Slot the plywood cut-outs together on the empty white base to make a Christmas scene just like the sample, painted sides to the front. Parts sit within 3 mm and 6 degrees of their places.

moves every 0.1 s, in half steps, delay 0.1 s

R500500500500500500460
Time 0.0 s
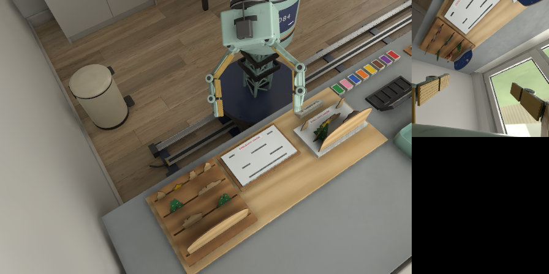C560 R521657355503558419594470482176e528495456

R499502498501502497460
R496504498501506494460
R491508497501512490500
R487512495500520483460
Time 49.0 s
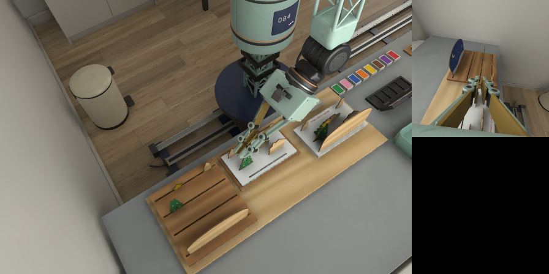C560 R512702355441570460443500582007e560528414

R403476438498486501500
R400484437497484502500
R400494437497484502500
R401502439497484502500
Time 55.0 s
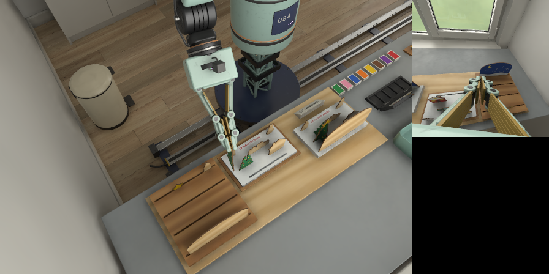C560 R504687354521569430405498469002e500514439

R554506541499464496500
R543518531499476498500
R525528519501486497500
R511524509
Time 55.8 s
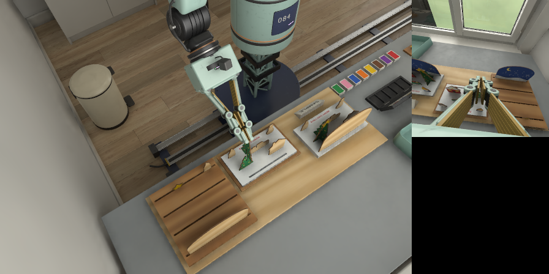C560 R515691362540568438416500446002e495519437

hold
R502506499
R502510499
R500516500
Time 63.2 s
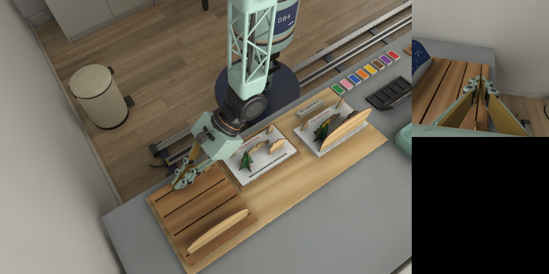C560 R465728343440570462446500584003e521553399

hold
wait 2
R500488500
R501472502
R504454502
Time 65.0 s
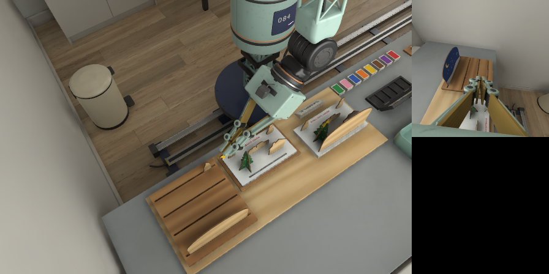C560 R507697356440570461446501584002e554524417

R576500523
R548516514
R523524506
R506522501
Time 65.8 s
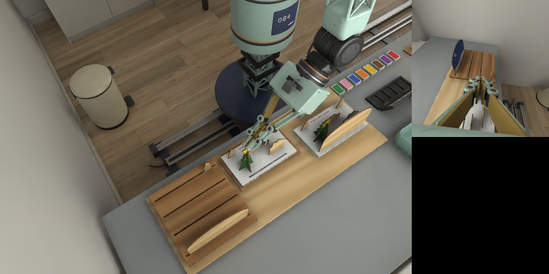C560 R520700360440570461446500584002e568525417

hold
R500504500
R500510500
R499514498
R499516498
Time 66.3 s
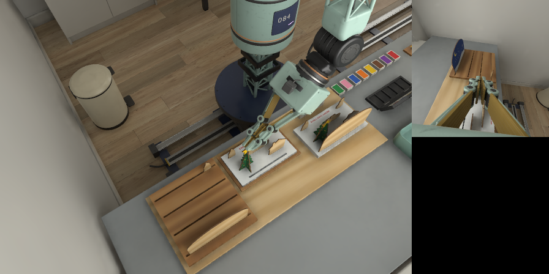C560 R520701360440570461446500584002e568526416

R500514500
R500512500
R501512502
R500512500
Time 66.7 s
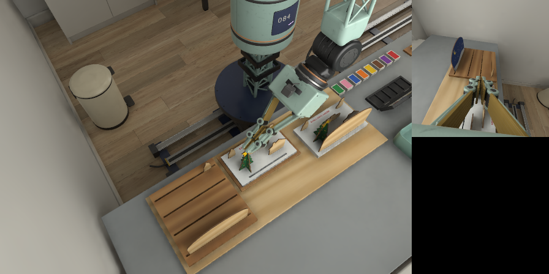C560 R520704360440570461446500584002e568529414

R500512500
R500510500
R500506500
hold
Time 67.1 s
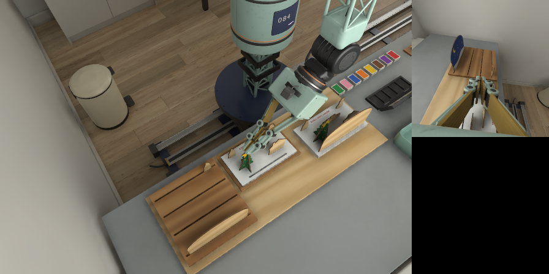C560 R520706360440570461446500584002e568531412

R500500500
hold
hold
R500500500500500500510
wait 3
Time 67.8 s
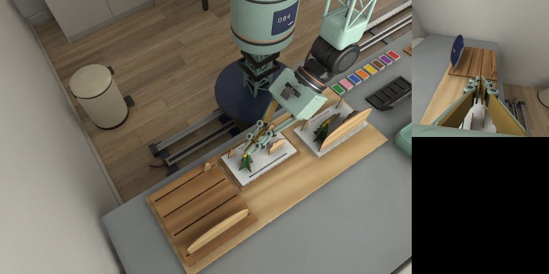C560 R520707360440570461446500584002e568531412

hold
hold
R500494500
R500480500
R498464494
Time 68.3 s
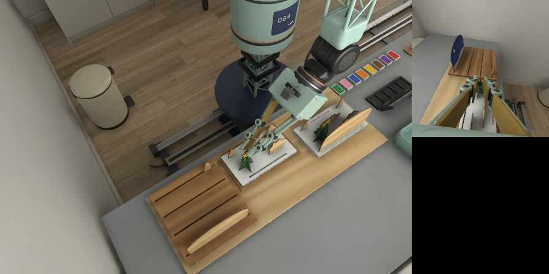C560 R520706360440570461446500584016e568531412

R494452484
R487448463
R478446435
R470454412499500503500
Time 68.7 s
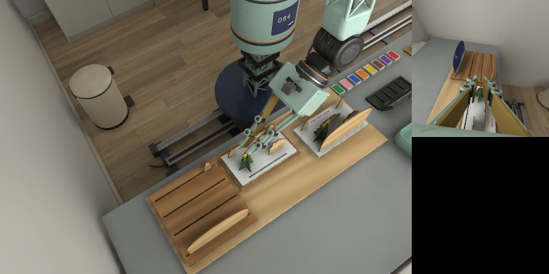C560 R520699358440570461446500584016e566524418

R463462399
R461472396497500502500
R460478394
R460488394495498503500
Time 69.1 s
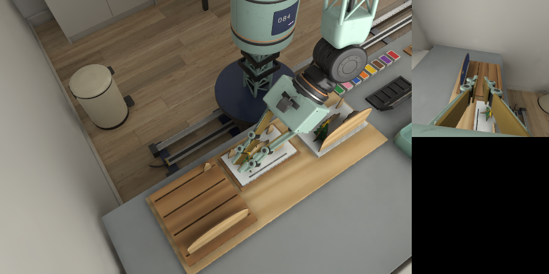C560 R513690340439570462446499584016e560523418

R460496394
R460510401
R460524411
R467534433495496503500
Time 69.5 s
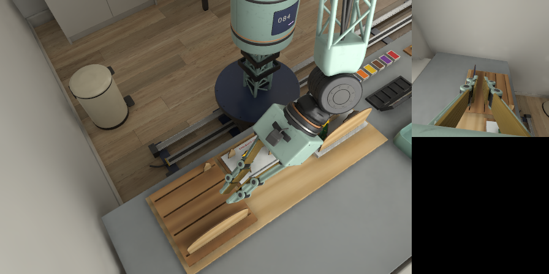C560 R504688317438569463447499585016e555530412

R478536460
R489528483
R497518495
R499510498
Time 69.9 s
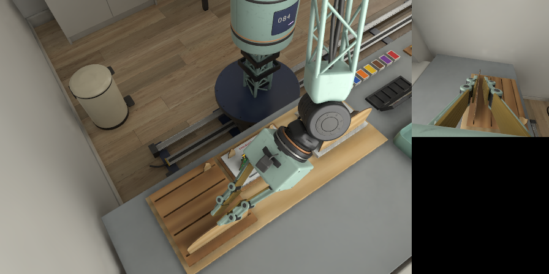C560 R499694307438568461447499585016e552539405

hold
hold
R496510498
R495522496
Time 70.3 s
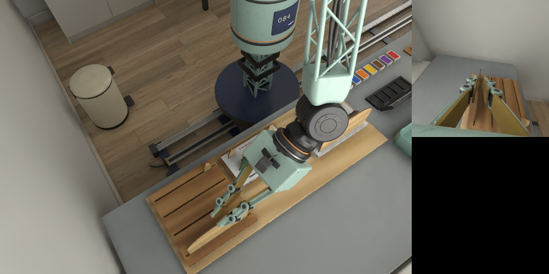C560 R499696307438567460446500584016e551539404

R491540494
R488550493
R486550493
R488540493
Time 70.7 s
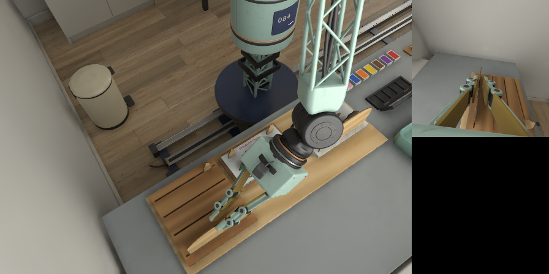C560 R498701306438568460446500584016e550545401

R495522496
R499510498
R500504500
hold
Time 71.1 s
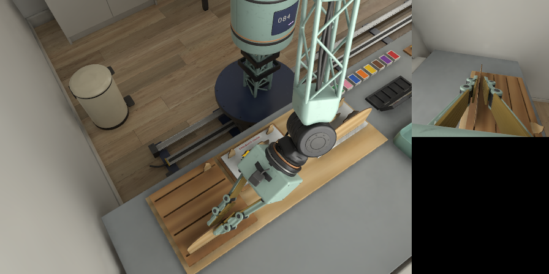C560 R496708305438567460446500584016e549549398

hold
hold
R500500500500500500484
hold
hold
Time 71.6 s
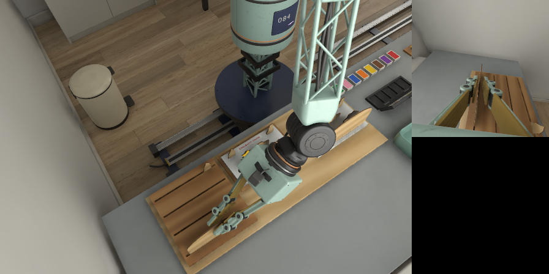C560 R496709305438567460446500584016e549549398

hold
hold
hold
hold
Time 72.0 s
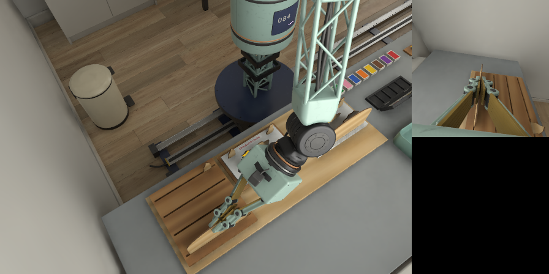C560 R496709305438567460446500584002e549549398

hold
R500486500
R500470500
R502454503
R508448512
R525454534
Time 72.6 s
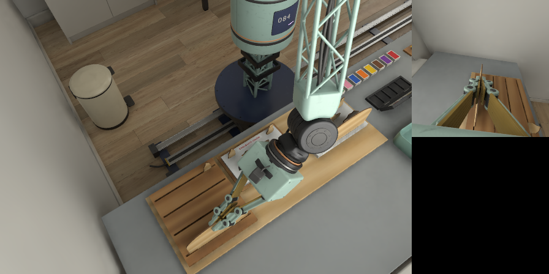C560 R496703305438567460446500584002e549546400

R544464557
R558476579
R565484589
R568492594
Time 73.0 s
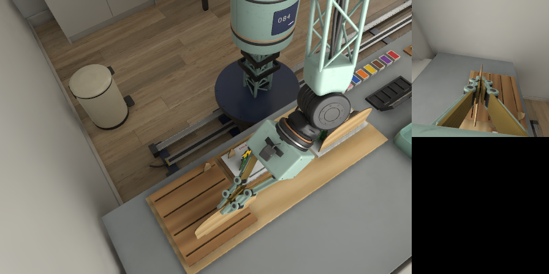C560 R504696315439567458445501583002e554535407

R568498594
R568504594
R567508592
R567514592
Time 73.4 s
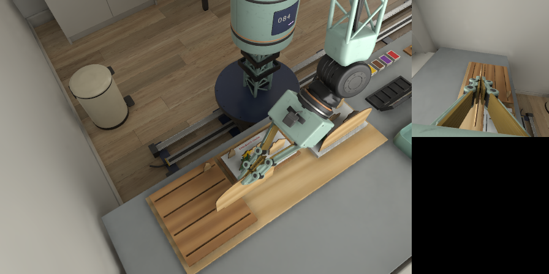C560 R518694334438567458445501583002e565529414

R566518591
R563524586
R553530575
R536536550
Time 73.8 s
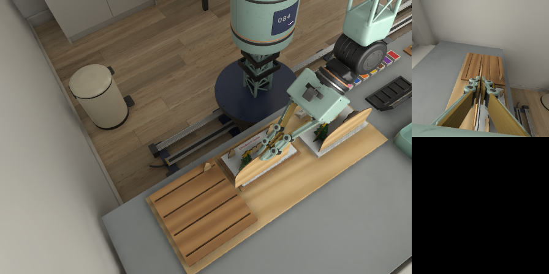C560 R531698352438567458445501583002e577527417

R520536525
R506526508
R501514502
hold
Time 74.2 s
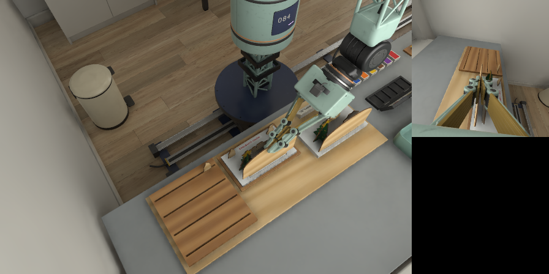C560 R536704359437567460446500584002e583531415

R500502500
hold
hold
R500502500
R500504500
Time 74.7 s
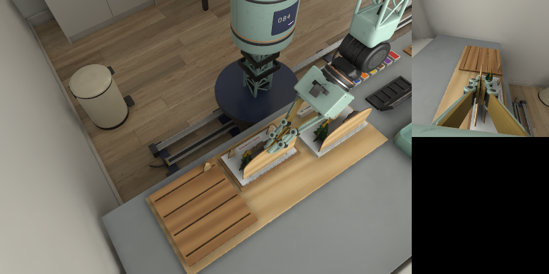C560 R536705359438567460446500584002e583532415

R500510500
R500512500
R502514499
R500512500
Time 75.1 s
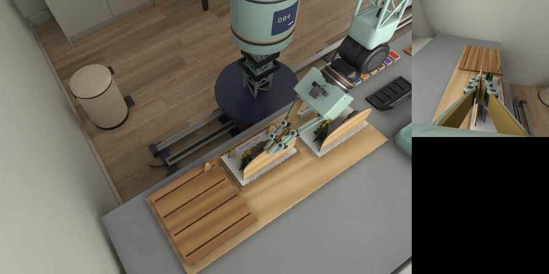C560 R536706359438567460446500584002e583533413

R500510500
hold
hold
R500500500
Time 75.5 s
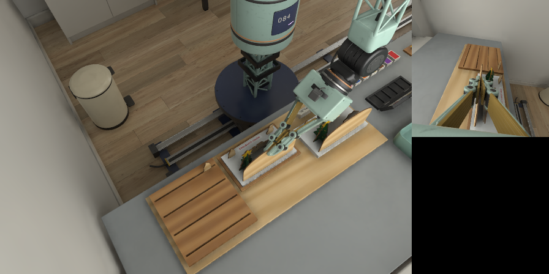C560 R536708359438567460446500584002e584535412

hold
hold
R500500500500500500510
hold
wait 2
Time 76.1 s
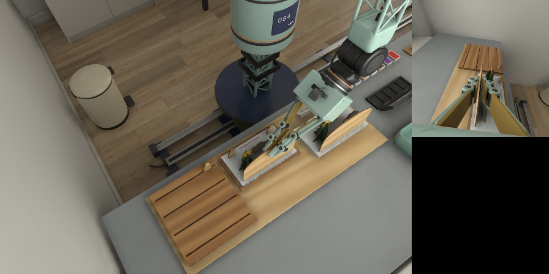C560 R536708359438567460446500584016e584535412

hold
R500500500500500500492
R500498500
R501494502
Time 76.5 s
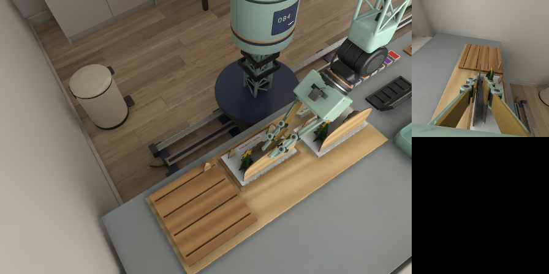C560 R536708359438567460446500584016e584535412

R504488502
R505486504
R507484503
R505482504
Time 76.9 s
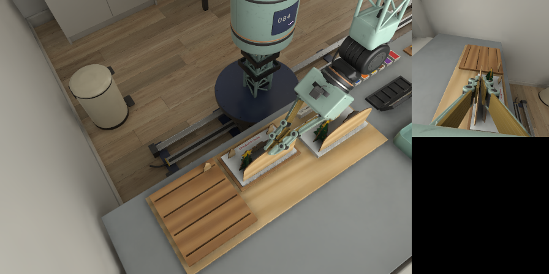C560 R537706360438567460446500584006e584533414

R506480506
R506480506
R508480504
R508480504
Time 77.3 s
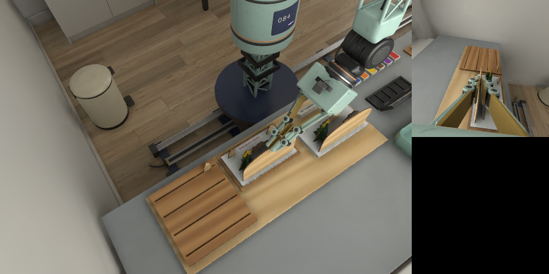C560 R538702361438567460446500584006e584529417

R508478504
R508474504
R508472504
R508476504
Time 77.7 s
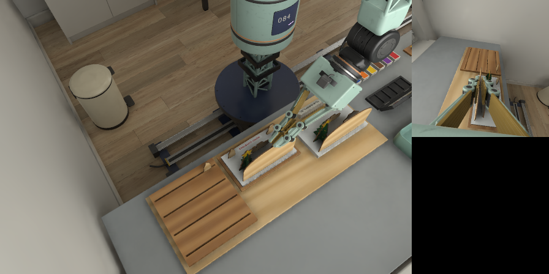C560 R540699361438567460446500584006e585525420

R505484504
hold
hold
R502502499
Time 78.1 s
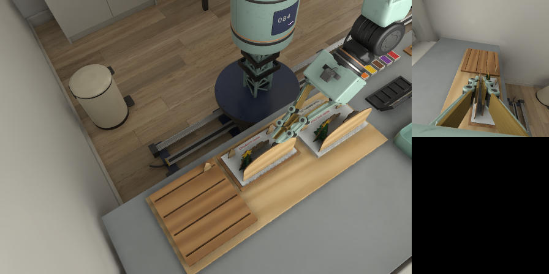C560 R541694363438568460446500584006e585522423

hold
R500498500500500500540
R501490502500500500540
R505476504500500500540
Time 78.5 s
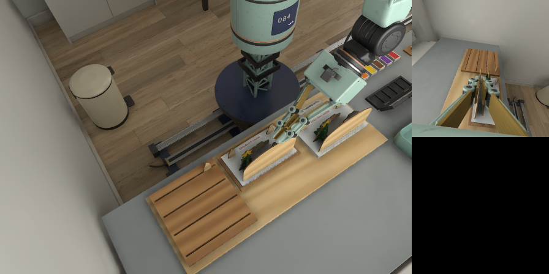C560 R541694362438567460446500584006e585522423

R513450508500500500540
R519426511500500500540
R523406516500502500540
R526400517500502500540
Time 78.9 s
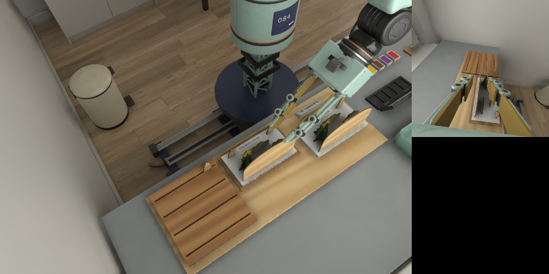C560 R543685364438567460445500584046e585515431

R524400515500500500540
R522404514500500500540
R517424510501502502540
R513448508501502502540
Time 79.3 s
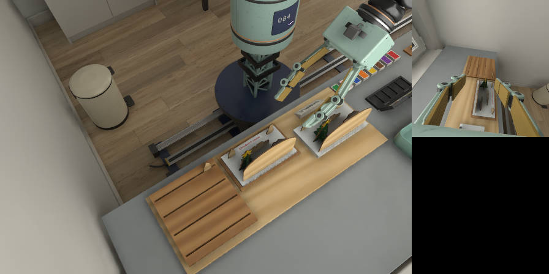C560 R548667367439568459445501584092e583501449

R509470503501502502540
R502484503499500503540
R500494500498500501534
R500500500
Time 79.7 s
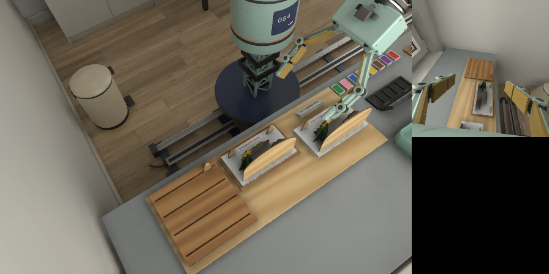C560 R550656368438568460446500584157e582496456

hold
hold
hold
hold
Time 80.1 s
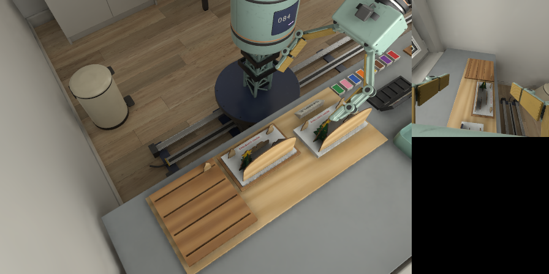C560 R550656368438567460446500584176e582496456

hold
hold
hold
hold
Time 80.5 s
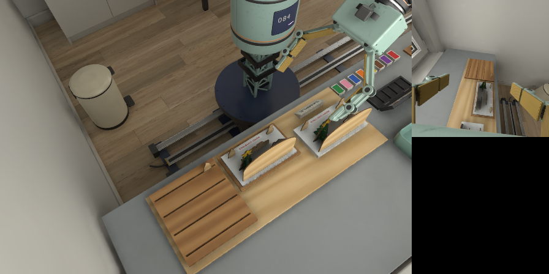C560 R550656368438567460446500584176e582496456

hold
hold
hold
hold
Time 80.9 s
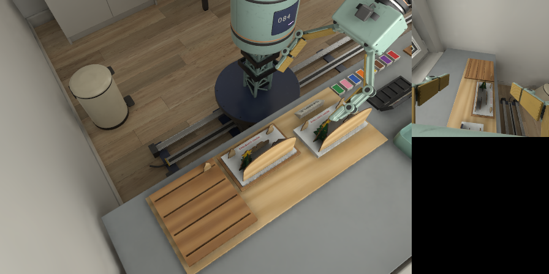C560 R550656368438567460446500584176e582496456

done
